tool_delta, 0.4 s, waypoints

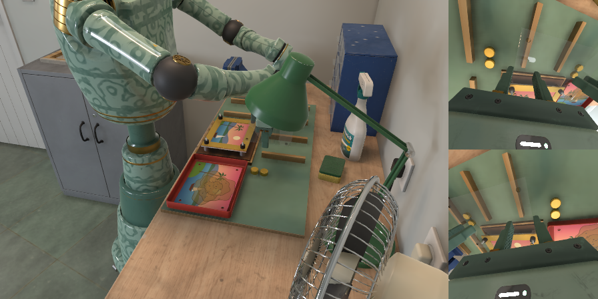R 124 554 889, 6 97 22, -25 22 -94, 42. L 164 555 1046, -4 98 -20, -24 -21 -95, 40. Base. Camera 1534, -1 56 83, 100 1 0

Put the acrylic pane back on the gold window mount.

R403496503499498500498 L404500500499499500499 B500500500
